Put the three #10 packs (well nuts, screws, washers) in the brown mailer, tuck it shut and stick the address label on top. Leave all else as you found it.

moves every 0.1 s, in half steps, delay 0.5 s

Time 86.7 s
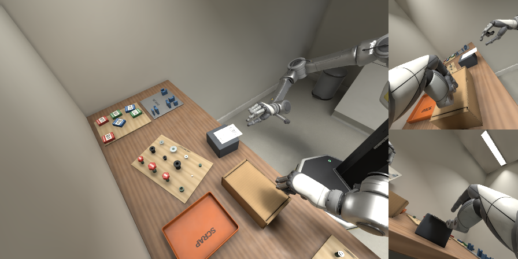C549 R555664400417534456470406484014t515529634i516571636m507547581r489544572e648658500 L566656316468591528568542440000t523452586i519448634m507453581r489456572e678651265

hold
hold
hold
hold
R484500497t501504500i500496500
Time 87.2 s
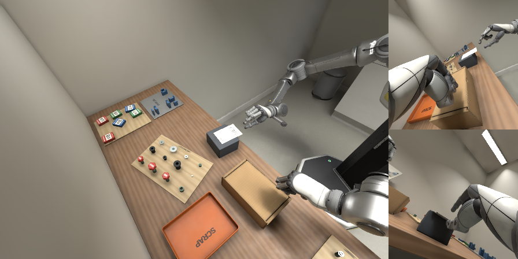C549 R552666399417534456470406484014t515529634i516571636m507547580r489544572e647659498 L566656316468591528568542440000t523452586i519448634m507453581r489456572e678651265

R468502495t501505500i500495500
R461504490t501505500i500495500
R466504486t501504500i501494500
R472500485t501504500i501495500
R478498486t501504500i501494500
R483498489t500504500i500494500
R489500492t500504500i500494500
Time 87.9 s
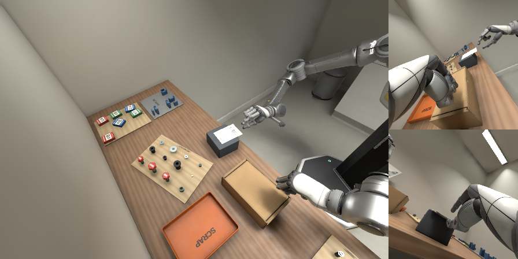C549 R549666399417534456470406484010t516532634i516568636m507547580r489544572e645658496 L566656316468591528568542440000t523452586i519448634m507453581r489456572e678651265

R493498495t501504500i501495499
R496498497t501504500i501497499
R496498497t500504500
R496498497t500503499i500495499r500500499
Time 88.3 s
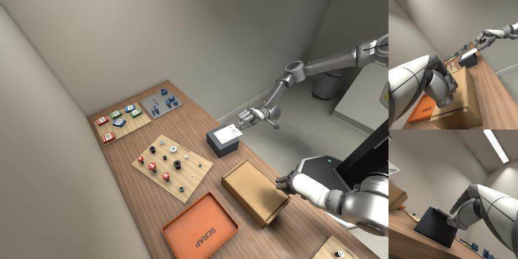C549 R542667396417534456470406484001t516537634i517562636m507547580r489544572e641658491 L566656316468591528568542440000t523452586i519448634m507453581r489456572e678651265

Rt500508497i501489496m500500497r500500497
Rt501513495i503484494
Rt501515494m500500496r500500497
Rt501514495i502487495m500500497r500500497
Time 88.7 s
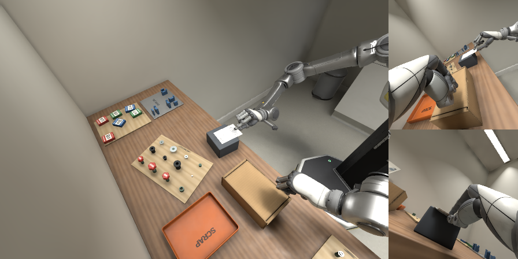C549 R540667395417534456470406484000t517541634i518557636m507547580r489544572e640657489 L566656316468591528568542440000t523452586i519448634m507453581r489456572e678651265

R502498498t501513495m500500497r500500497 L498498498
R515492504t501513495i501486494m500500497r500500497 L483498481498494500500
R530484515t501513496i502487495m500500497r500501497 L461498463498490498500
R551474526t501513495m500500497r500501497 L447496449497486495500
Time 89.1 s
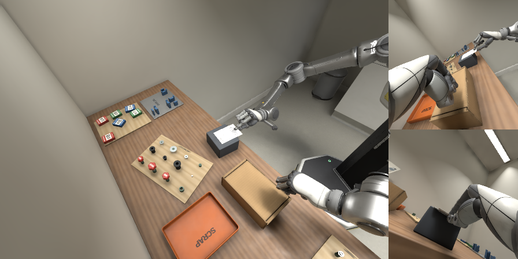C549 R540667395417534456470406484000t517541634i519555635m507547578r489544569e639657489 L566656316468591528568542440000t523452586i519448634m507453581r489456572e678651265

R561466534t501512496m500500497r500501497e528492551 L442492444497484495500
R567464535t501511496m500500497r500501497 L444492445496484497500
R569458537t501511496m500500497 L449496449496486499500
R563440534503500496500t501511496m500501498r500501499 L471498469496490499500
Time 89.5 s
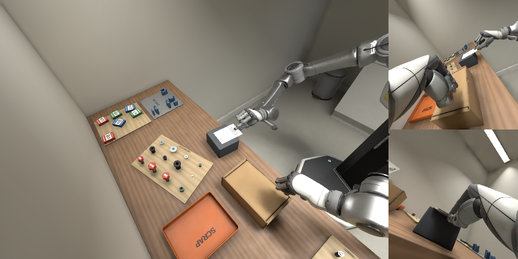C549 R540666395417534456470406485000t517542634i518555635m507547574r489544566e640657489 L565657315468591527569542441000t523452586i519448634m507453581r489456572e677650265

R555418525506500491500t501512496m500501498r500501499e514456551 L490496488
R538402500508498485500t501512496e485436532
R521408471509496483500t501512496e459430504
R500442433506496489500t501512496e443462463 L502500500
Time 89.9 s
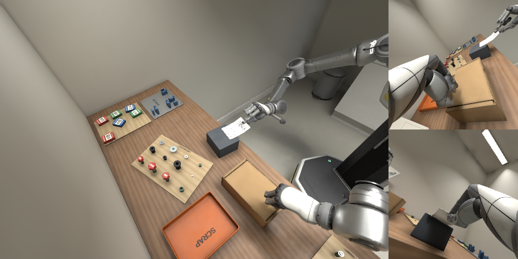C549 R551661401417535457469406484000t517543634i518555635m507547570r489545562e646657500 L553656304469592523576539447000t523452586i519448634m507453581r489456572e670644268

R489478405503496496500t501512496e439500427
R483498390502494500500t501512496e440520407
R484500386500494500500t501512496e445520402
R486500386500494500500t501512496e451520399
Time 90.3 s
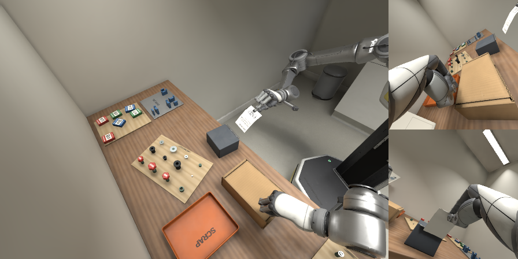C549 R562646405419541457463409481000t517543634i518554635m507548568r489546560e650648510 L549656300469593520578537450000t523452586i519448634m507453581r489456572e667642269

R485498388500492500500t501512496e456514398
R485500388500492500500t501512496e461512399
R483500388500494500500t501512496e466508395
R483502388500494500500t500511496e471504392
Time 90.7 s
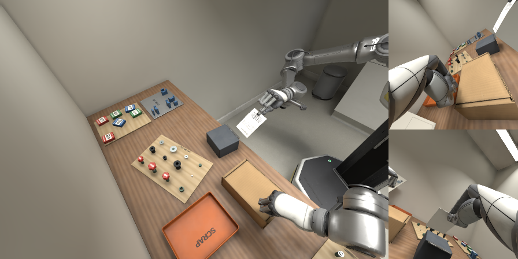C549 R560640388423547456459412477000t517543634i518555635m507548567r489546560e638645499 L548656300469593520578537450000t523452586i519448634m507453581r489456572e667642269

R483500388500494502500t500511496e477502391
R483500388498494502500t500512496e483500390
R485500392498494500500t500512496e489498391
R486500409500494500500t500512496e495496406
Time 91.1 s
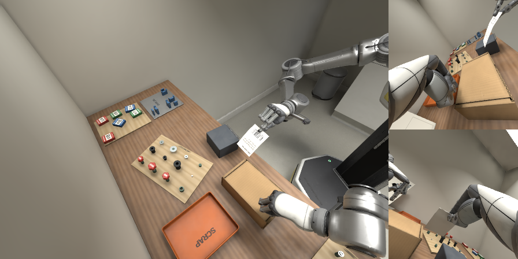C549 R556640362426547452460412474000t517543634i518555635m507548567r489546560e627648474 L549656300468593520578537450000t523452586i519448634m507453581r489456572e667642269

R491500428500494500500t500511496e498496423
R493500454t500511496e500496447
R498498473t500512496e501496466
R500498490t500512496
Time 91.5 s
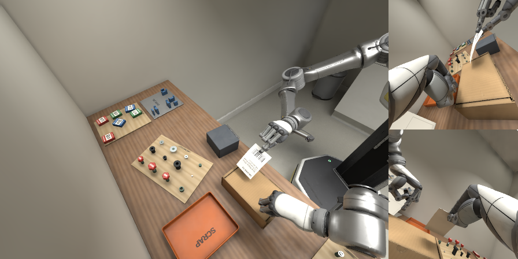C549 R552640341428547449462412473000t517543634i518555635m507548567r489546560e623648458 L549656300468593520578537450000t523452586i519448634m507453581r489456572e667642269

R502498498t500511496
Rt500511495
Rt500511495
Rt500512496
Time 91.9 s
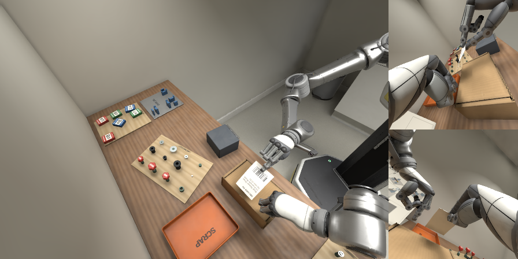C549 R549641325429547447463412471000t517543634i518555635m507548567r489546560e622646441 L549656299468593520578537450000t523452586i519448634m507453581r489456572e667642269

Rt500512496
Rt500512496
R501496504t500512496
Rt500512496
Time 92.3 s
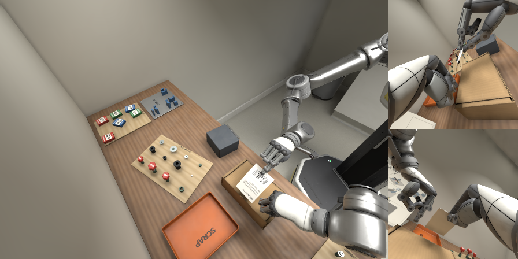C549 R549641324430547447463412472000t517543634i518555635m507548567r489546560e623646440 L549656300468593520578537450000t523452586i519448634m507453581r489456572e667642269

Rt500512496
Rt500512496
Rt500512496
R505508507500498500500t500512496
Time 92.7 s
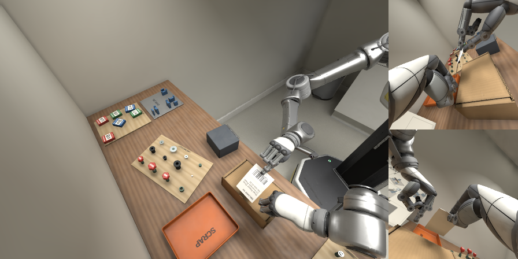C549 R549641324430547447463412472000t517543634i518554635m507548567r489546560e623646440 L549656300468593520578538450000t523452586i519448634m507453581r489456572e667642269

R510524512498496500500t500512496
R510536514498494498500t500512496
R507534509t500512496
R503522507503498492500t500512496
R504512503511500483500t500512496
R504504503518500477500t500512496e475450506
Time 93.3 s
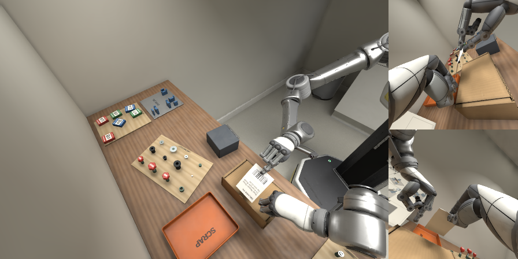C549 R549642324430547446463412471000t517543634i518554635m507548567r489546560e623648442 L549656300468593520578538450000t523452586i519448634m507453581r489456572e667642269

R504504503522500473500t500512496
R503506505523500471500t500512496
R503508505523500471500t500512496
R504508503525500472500t500512496 L494500515
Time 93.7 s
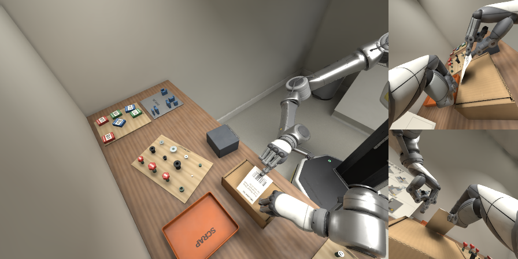C549 R550649326433549445461413470000t517543634i518554635m507548567r489546560e624651443 L549656300468593520578537450000t523452586i519448634m507453581r489456572e667642269

R502508502525500470500t500512496 L476502539
R502508502525502470500t500512496 L463506557
R499508504523502471500t500512496 L458512562
R500508502523500471500t500512495e490416464 L465518553
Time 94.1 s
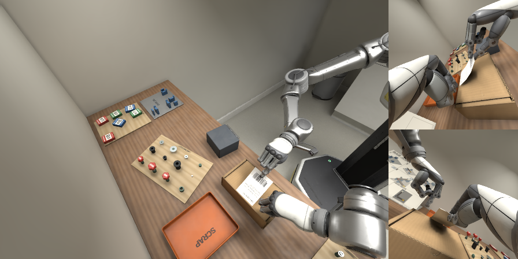C549 R551651326443567452447426459000t517543634i518554635m507548567r489546560e619639445 L549656300468593520578538450000t523452586i519448634m507453581r489456572e667642269

R500510500523500471500t500512495e493416454 L478526539
R500508498522500473500t500512496e500426451 L491530521
R502506500518502477500t500512496 L496532510
R502502500513500484500t500512496 L500530502
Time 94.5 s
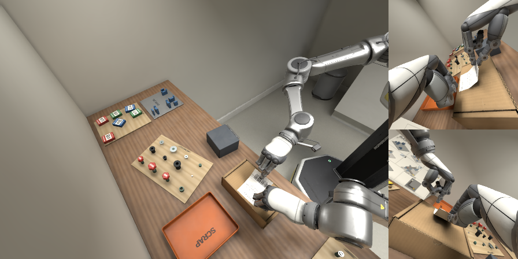C549 R551655326459584464433446449000t517543634i518554635m507548567r489546560e615623443 L544657306469593521578537450000t523452586i519448634m507453581r489456572e663642274

R502502502510500489500t500512496 L498528500
Rt500512495 L498532498
Rt500512495
Rt500513495
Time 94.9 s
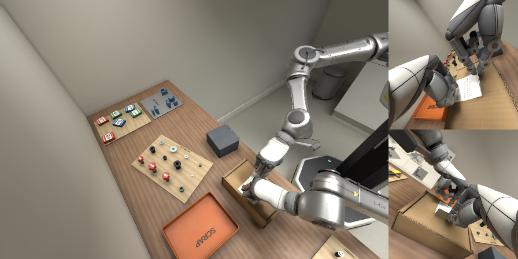C549 R551658326477595478425468442000t517543634i518554635m507548567r489546560e613607436 L538663314469593520578537450000t523452586i519448634m507453581r489456572e658643281

Rt500513496 Li500498501
Rt500513496
Rt500512496
Rt500512495
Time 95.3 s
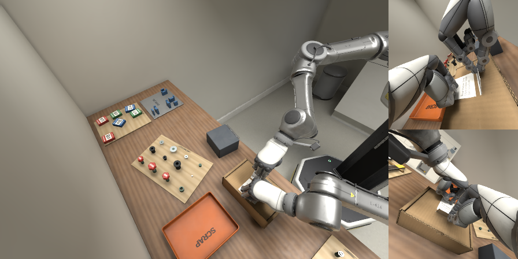C549 R552659327485598485422479441000t517542634i518554635m507548567r489546560e614602431 L538665314467592521577539450000t523452586i519449634m507453581r489456572e658644282

Rt500506498i501493498 Li499497501
R498496498t500501500i500499500
R496498497t500499500i500501500
R496500497
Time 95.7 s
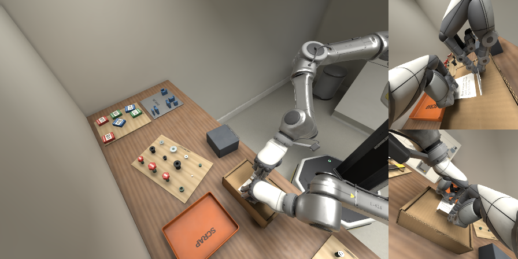C549 R552659327485598485422479441000t517543634i518555635m507548567r489546560e614602431 L538665314467592521577539450000t523452586i519450634m507453581r489456572e658644282

R496502497500498500500t500499500i500501500 Li499497501
R494502497500494500500t500499500i500502500
R496502497500488500500t499495500i499505500m500500501r500500501 Li499496501
R500502500500482500500t498490500i498511500m500500502r500498505
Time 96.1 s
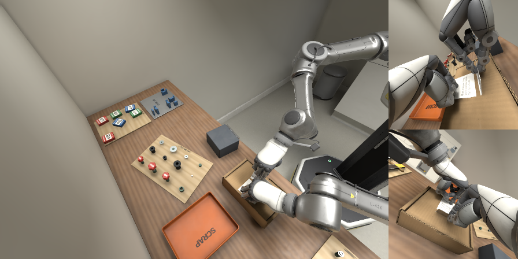C549 R552659327485598485422479441000t517542634i518555636m507548567r489546560e614602431 L538665314467592521577539450000t523452586i519449634m507453581r489456572e658644282

R504502503500478500500t498488499i498511500m500499508r500497507
R505500505500474500500t498490499i499508500m500499505r500497507 Li499495502
R507498507500470500500t499493499m500499507r500499506
R510494512500470500500m500500506r500500504
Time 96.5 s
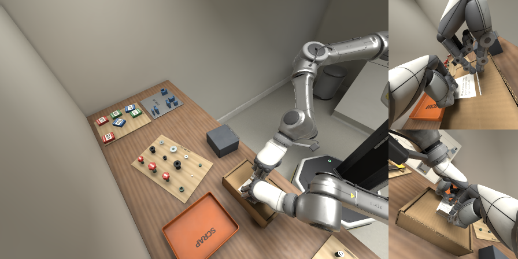C549 R551659326485598485424479439000t517541634i518556635m507548567r489546560e614602430 L538665314467592521577539450000t523452586i519449634m507453581r489456572e658644282

R512492514500472500500
R514490514500474498500t499495501r500500501 Li499496501
R516490515500478498500t499495501r500500501e501476508 Li499497501
R516490517500482498500t500500501
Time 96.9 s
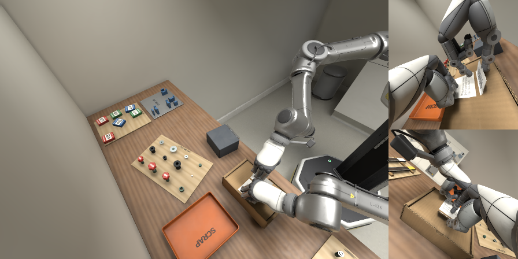C549 R552660326487598483434479428011t515530634i517567635m507547574r489543567e614601432 L538665314467592521577539450000t523452587i519450634m507453581r489456572e658644282

R514498514502486498500t501505500
R514500512500490498500t501506500 Li499496501
R512500512500494500500
Rm500500501
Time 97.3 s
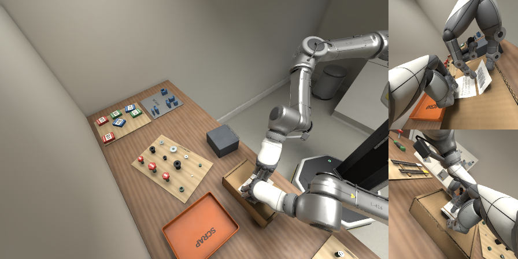C549 R554660327491598480449479416013t515529633i516569635m507547579r489543571e613598434 L538665314467592521577539450000t523452586i519448634m507453581r489456572e658644282

hold
R500502500 Li498494502
hold
R511500510 L503526505
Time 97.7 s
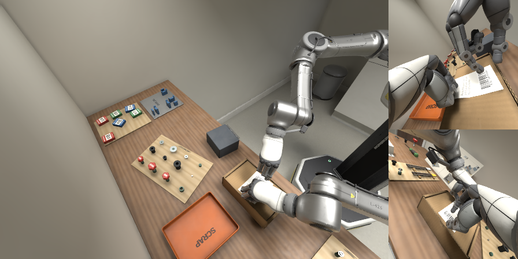C549 R558658330494598479459479411011t515531634i516569635m507547580r489543571e613595438 L538665314467592521577539450000t523452586i519449634m507453581r489456572e658644282

R530496525 L514520512
R547484538 L525516522498498498500i499496501
R556468545e502472563 L535512532i499497501
R557452548e506464562 L543510535i499499500
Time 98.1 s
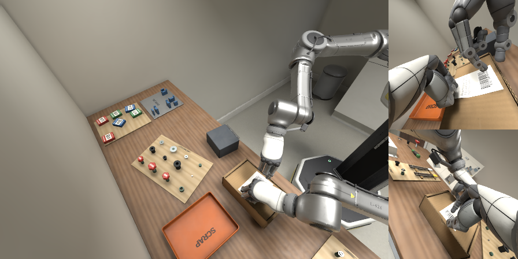C549 R559658331494598480460479411010t516532634i516568635m507547580r489543571e613595439 L538665314467592521577539450000t523452586i519448634m507453581r489456572e658644282

R558440546 L545510537i500503499
R553438539 L545508536i500506499
R545442534 L545508536i501509498
R531458523 L541510537i501509498
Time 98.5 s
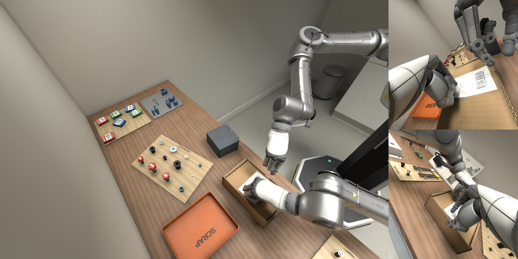C549 R565657335493598480459479411010t516532634i516568635m507547580r489543571e613593446 L541665315467592521578539451000t523452586i517440637m507453581r489456572e660646280

R516480513 L534510542i501508498
L512510538i501508498
L478510525i501509497
L453508503i501510497
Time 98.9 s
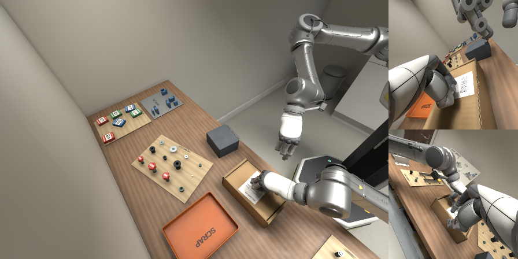C549 R575645344493598479459478411010t516532634i516568635m507547580r489543571e615586459 L549666322467592520578539451000t523452586i517438637m507453581r489456572e666653278

L443510477i501506498
L440510458i499500500
L439510450i499499501
L452508446i500501500
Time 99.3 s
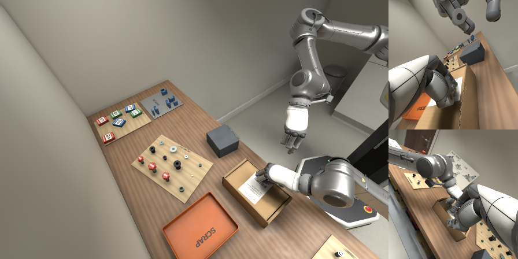C549 R578641346494598480459479411010t516532634i516568635m507547580r489543571e616582463 L553666329467592520578539451000t523452586i518446635m507453581r489456572e669657279

L473508441i500501500
R502500500 L502510438i499498501
L530510440
L551512461i499500500
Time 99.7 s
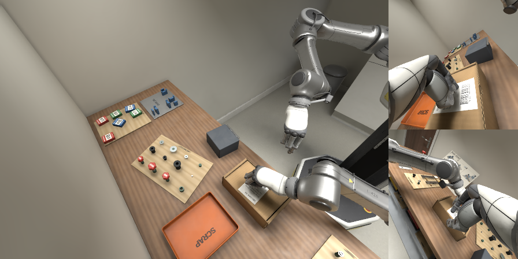C549 R578641346494598480459479411010t516532634i516568635m507547580r489543571e616582463 L542665325468592521578538450000t522453587i519453633m507453581r489456572e661650282

L561512500i500501500
L564512532498500498500i500503499
L565512549i501506498
L565512549
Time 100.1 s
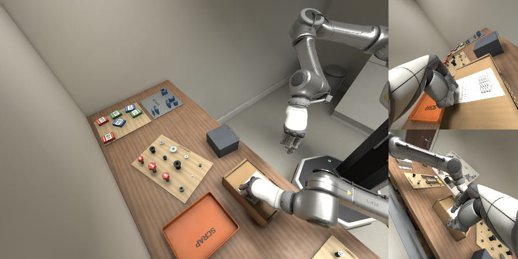C549 R578641346494598480459479411010t516532634i516568635m507547580r489543571e616582463 L538665314468592521578538451000t523452587i519449634m507453581r489456572e658644282

L564512543
L562510520
L557504485
L548484463
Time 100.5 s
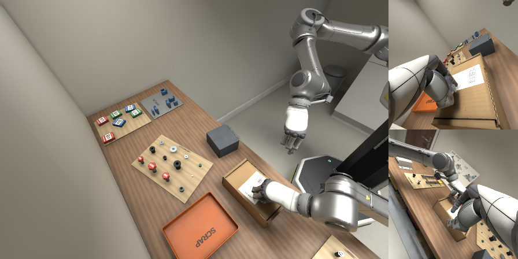C549 R578641346494598480460479411010t516532634i516568635m507547580r489543571e616582463 L549665314467592520578539451000t523452586i518445635m507453581r489456572e667650275

L534452463
L531420471
L535404471i500499500
L539410472i500498501
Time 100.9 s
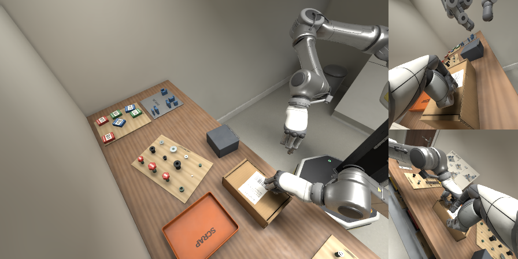C549 R578641346494598480459479411010t516532634i516568635m507547580r489543571e616582463 L561666320467592520578539451000t523452586i518448635m507453581r489456572e675657272

L534424475i500498501
L525444482
L516464488i499498501
L509480495
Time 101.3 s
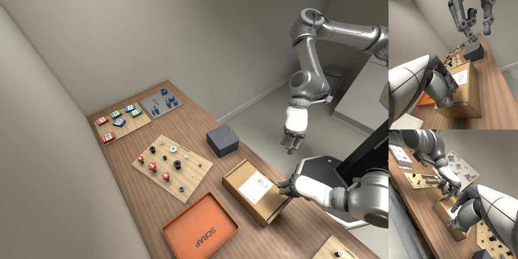C549 R578641346494598480459479411010t516532634i516568635m507547580r489543571e616582463 L568655313468592520578538451000t523452587i519451634m507453581r489456572e680653265

hold
Li500499500
hold
hold
